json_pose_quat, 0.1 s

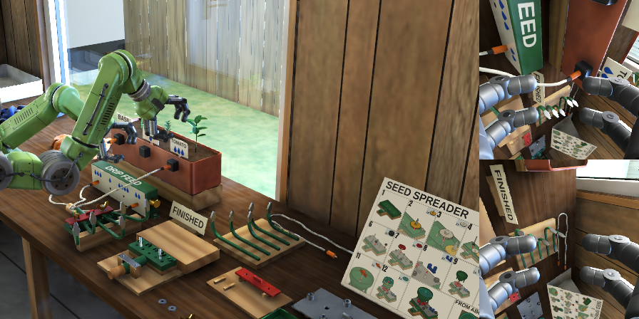R 592 -297 1152, 63 -12 -77, 77 -3 64, 41, tips 19 -28 131, 18 29 131, -18 29 131, -18 -29 131. L 572 -86 1022, 61 -36 -71, 77 5 63, 41, tips 18 28 130, 18 -29 130, -18 -29 130, -18 29 131. Base. Camera -472 -1643 1798, 64 66 -40, 72 -69 2
{"right": {"position": [0.592, -0.297, 1.152], "rotation": [0.276, 0.689, 0.639, 0.202], "gripper": 0.041, "thumb": [0.019, -0.028, 0.131], "index": [0.018, 0.029, 0.131], "middle": [-0.018, 0.029, 0.131], "ring": [-0.018, -0.029, 0.131]}, "left": {"position": [0.572, -0.086, 1.022], "rotation": [0.364, 0.680, 0.627, 0.111], "gripper": 0.041, "thumb": [0.018, 0.028, 0.130], "index": [0.018, -0.029, 0.130], "middle": [-0.018, -0.029, 0.130], "ring": [-0.018, 0.029, 0.131]}, "base": [0.000, 0.000, 0.000]}

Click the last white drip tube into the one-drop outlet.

{"right": {"position": [0.592, -0.295, 1.152], "thumb": [0.019, -0.029, 0.130]}, "left": {"position": [0.572, -0.085, 1.022], "thumb": [0.018, 0.029, 0.130], "index": [0.018, -0.028, 0.130]}, "base": [0.001, -0.003, 0.000]}
